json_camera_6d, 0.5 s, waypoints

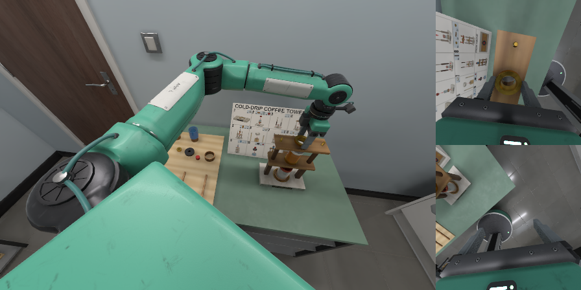R 512 162 289, 0 66 76, 78 47 -41, 110. L 335 -21 588, 1 66 75, -15 75 -65, 57. Base. Head 38 49. Camera 1474, 0 -65 -76
{"right": {"position": [0.512, 0.162, 0.289], "rotation": [0.620, -0.593, 0.514, 0.785, 0.468, -0.406], "gripper": 0.110}, "left": {"position": [0.335, -0.021, 0.588], "rotation": [0.989, 0.104, -0.103, -0.146, 0.747, -0.649], "gripper": 0.057}, "base": [0.000, 0.000, 0.000], "head": [0.668, 0.854]}

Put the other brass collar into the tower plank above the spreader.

{"right": {"position": [0.512, 0.162, 0.289], "rotation": [0.620, -0.594, 0.513, 0.785, 0.467, -0.407], "gripper": 0.110}, "left": {"position": [0.334, -0.017, 0.594], "rotation": [0.989, 0.103, -0.104, -0.146, 0.746, -0.649], "gripper": 0.051}, "base": [0.000, 0.000, 0.000], "head": [0.668, 0.854]}
